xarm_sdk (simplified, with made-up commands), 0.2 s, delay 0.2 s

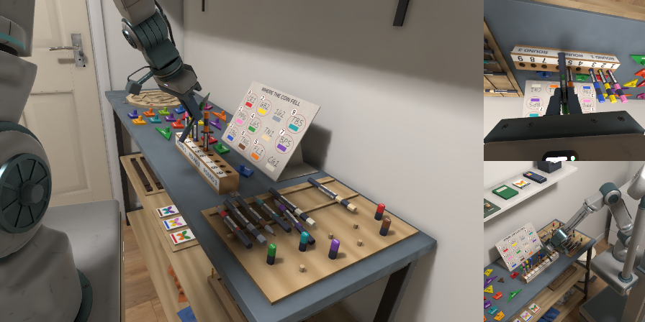R 351 441 163, 48 20 -85, -39 92 0, 12. Base. Camera 202 -280 391, 33 84 -43, 94 -33 7
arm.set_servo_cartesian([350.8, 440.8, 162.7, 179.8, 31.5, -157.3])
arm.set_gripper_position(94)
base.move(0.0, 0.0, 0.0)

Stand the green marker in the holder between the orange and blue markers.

arm.set_servo_cartesian([330.3, 472.0, 168.9, 179.8, 44.8, -170.2])
arm.set_gripper_position(0)
base.move(-0.1, 0.1, 0.0)
